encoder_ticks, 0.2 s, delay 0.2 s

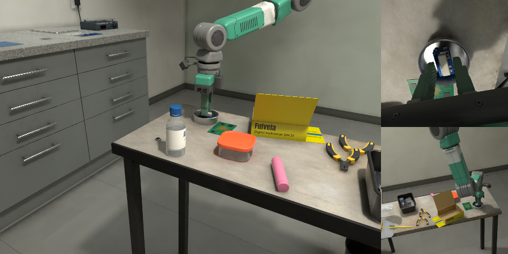R joints -56 -22 52 88 18 -75 -127, 286 -114 37, 0 0 -100, -78 -62 0, 27. Torso joints 369. Base. Camera 782 582 362, -49 -77 -41, -85 53 2
1411,1797,2639,3053,2248,1195,602,27,369,0,0,2048

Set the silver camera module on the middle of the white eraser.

1414,1792,2639,3082,2250,1170,607,40,369,0,0,2048
